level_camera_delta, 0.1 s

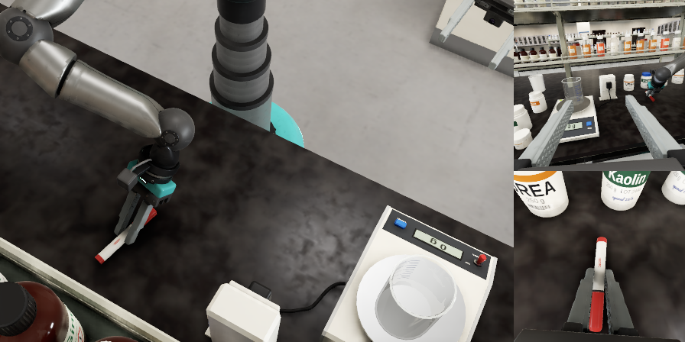R -212 1036 452, -41 79 -45, -75 -1 67, 15. L 362 784 674, -60 7 -80, -80 -2 60, 80. Camera 1054, 2 87 49, 100 -2 0

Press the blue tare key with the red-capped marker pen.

R500502500500500500485 L500500500
